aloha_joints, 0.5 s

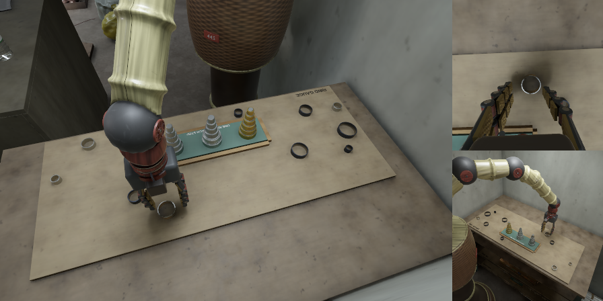R joints -17 58 25 53 0 44 -31, 738 212 62, -1 0 -100, 73 -68 -1, 60. Torso joints 415. Camera 887 446 635, -50 -27 -83, -51 86 3
[-0.289, 1.004, 0.438, 0.930, 0.004, 0.774, -0.534, 0.46, 0.415]

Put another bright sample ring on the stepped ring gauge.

[-0.286, 1.048, 0.421, 0.889, 0.003, 0.775, -0.536, 0.46, 0.415]
